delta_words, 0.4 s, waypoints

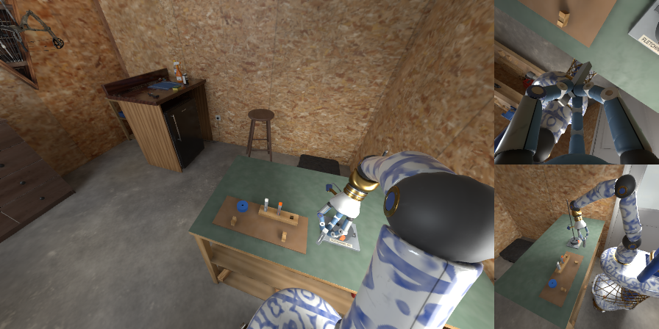R 279 540 296, -34 90 -26, 89 22 -40, 5, tips 0 -14 146, 3 2 141, -11 8 145. Base. Camera 1558, 0 64 77, 100 0 0

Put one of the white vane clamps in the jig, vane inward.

R right 90 up 10 near 40 tipnear 2 cw 17 tipleft 1 close 5t500510495i497498498m507487493 B500500500
